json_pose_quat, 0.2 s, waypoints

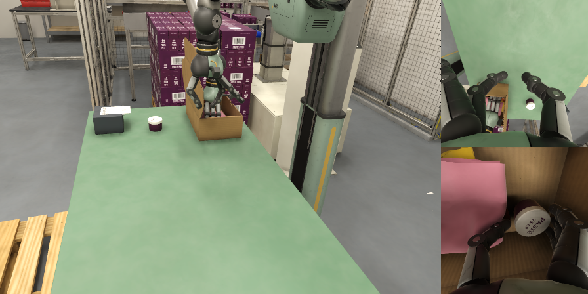R 399 -9 40, 14 12 -98, -1 99 12, 70, tips 0 -15 145, 23 65 146, 0 72 146, -23 66 147. L 474 296 240, -1 1 -100, 100 1 -1, 24, tips 0 22 145, 23 -103 129, 0 -20 147, -23 -102 129. Base. Camera 667 1181 587, -23 -85 -48, -97 24 4
{"right": {"position": [0.399, -0.009, 0.040], "rotation": [0.071, -0.001, 0.996, 0.059], "gripper": 0.070, "thumb": [0.000, -0.015, 0.145], "index": [0.023, 0.065, 0.146], "middle": [0.000, 0.072, 0.146], "ring": [-0.023, 0.066, 0.147]}, "left": {"position": [0.474, 0.296, 0.240], "rotation": [0.005, -0.703, -0.711, 0.000], "gripper": 0.024, "thumb": [0.000, 0.022, 0.145], "index": [0.023, -0.103, 0.129], "middle": [0.000, -0.020, 0.147], "ring": [-0.023, -0.102, 0.129]}, "base": [0.000, 0.000, 0.000]}

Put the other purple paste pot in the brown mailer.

{"right": {"position": [0.399, -0.010, 0.048], "gripper": 0.071, "thumb": [0.000, -0.016, 0.145], "index": [0.023, 0.066, 0.146], "middle": [0.000, 0.073, 0.147], "ring": [-0.023, 0.065, 0.147]}, "left": {"position": [0.474, 0.297, 0.240], "ring": [-0.023, -0.103, 0.129]}}
